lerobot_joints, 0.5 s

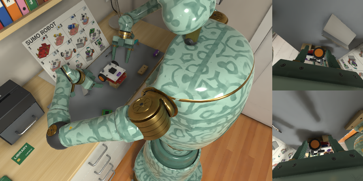R joints 94 45 -111 93 -69 58 86, 470 -135 64, -16 60 -79, -97 -26 0, 70. L joints 69 35 -74 91 -103 78 98, 475 62 66, -16 -61 -78, 97 -25 -1, 58. Torso joints 302. Base. Camera -42 491 897, 31 -49 -82, -84 -55 1
{"right_j1.pos": 93.7, "right_j2.pos": 44.6, "right_j3.pos": -111.3, "right_j4.pos": 93.0, "right_j5.pos": -69.0, "right_j6.pos": 57.9, "right_j7.pos": 86.5, "right_grip.pos": 64, "left_j1.pos": 68.7, "left_j2.pos": 35.5, "left_j3.pos": -74.4, "left_j4.pos": 90.7, "left_j5.pos": -102.6, "left_j6.pos": 77.5, "left_j7.pos": 97.9, "left_grip.pos": 53, "t1.pos": 302.0, "forward.pos": 0.0, "left.pos": 0.0, "turn_left.pos": 0.0}

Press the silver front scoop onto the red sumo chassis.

{"right_j1.pos": 101.9, "right_j2.pos": 40.3, "right_j3.pos": -117.5, "right_j4.pos": 93.9, "right_j5.pos": -78.7, "right_j6.pos": 69.1, "right_j7.pos": 75.9, "right_grip.pos": 64, "left_j1.pos": 79.1, "left_j2.pos": 30.4, "left_j3.pos": -83.5, "left_j4.pos": 84.3, "left_j5.pos": -105.0, "left_j6.pos": 90.6, "left_j7.pos": 78.9, "left_grip.pos": 53, "t1.pos": 301.9, "forward.pos": -0.1, "left.pos": 0.1, "turn_left.pos": 0.0}
